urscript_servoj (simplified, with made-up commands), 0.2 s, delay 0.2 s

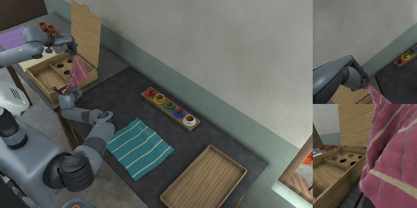R joints 80 -2 -97 69 19 -47 146, 529 350 854, 7 67 -74, 100 -7 3, 0, tips 5 59 114, 22 33 117, 6 64 130, -13 54 120. L joints 39 96 -15 125 78 -57 39, 576 268 1162, 29 -7 -95, -93 23 -30, 0, tips 14 -40 124, 23 -47 124, 6 -48 125, -13 -47 121. Torso joints 600. Base. Camera -127 -663 1945, 58 36 -73, 53 -85 0
right: servoj([1.3888, -0.0321, -1.6870, 1.2086, 0.3279, -0.8131, 2.5452])
right: rq_move(255)
right: set_thumb([0.005, 0.059, 0.114])
right: set_index([0.022, 0.033, 0.117])
right: set_middle([0.006, 0.064, 0.130])
right: set_ring([-0.013, 0.054, 0.120])
left: servoj([0.6813, 1.6743, -0.2687, 2.1896, 1.3688, -0.9989, 0.6751])
left: rq_move(255)
left: set_thumb([0.014, -0.040, 0.124])
left: set_index([0.023, -0.047, 0.124])
left: set_middle([0.006, -0.048, 0.125])
left: set_ring([-0.013, -0.047, 0.121])
set_torso([0.600])
set_base([0.000, 0.000, 0.0000])

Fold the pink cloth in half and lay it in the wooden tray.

right: servoj([1.3865, 0.1928, -1.6742, 1.4566, 0.2978, -0.8389, 2.5455])
right: rq_move(143)
right: set_thumb([0.020, 0.013, 0.124])
right: set_index([0.026, 0.079, 0.124])
right: set_middle([0.006, 0.072, 0.124])
right: set_ring([-0.015, 0.071, 0.121])
left: servoj([0.8539, 1.5428, -0.3709, 2.1774, 1.2923, -1.1305, 0.7230])
left: set_thumb([0.020, -0.064, 0.114])
left: set_index([0.023, -0.036, 0.119])
left: set_middle([0.006, -0.040, 0.121])
set_base([0.000, 0.000, -0.0002])
